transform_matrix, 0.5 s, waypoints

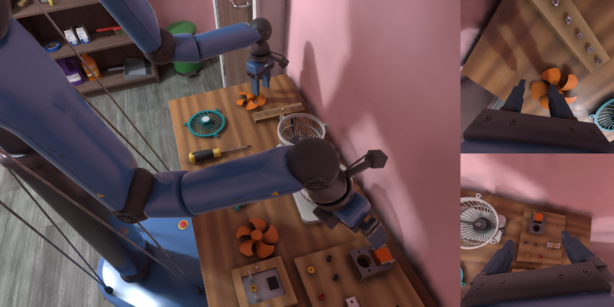R 558 -301 207, 46 -5 -89, 42 -87 27, 94. L 487 348 41, 0 0 -100, -76 -65 0, 47. Base. Camera 335 -557 768, 1 64 -76, 99 -11 -8
right matrix: 0.780 0.422 0.463 0.558 0.498 -0.866 -0.048 -0.301 0.380 0.268 -0.885 0.207; gripper: 0.094
left matrix: 0.649 -0.761 0.001 0.487 -0.761 -0.649 -0.003 0.348 0.003 0.001 -1.000 0.041; gripper: 0.047
base: 0.000 0.000 0.000

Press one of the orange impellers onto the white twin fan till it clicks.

right matrix: 0.780 0.423 0.461 0.559 0.498 -0.866 -0.049 -0.300 0.379 0.268 -0.886 0.206
left matrix: 0.648 -0.761 -0.004 0.485 -0.761 -0.648 -0.003 0.348 0.000 0.005 -1.000 0.030; gripper: 0.007
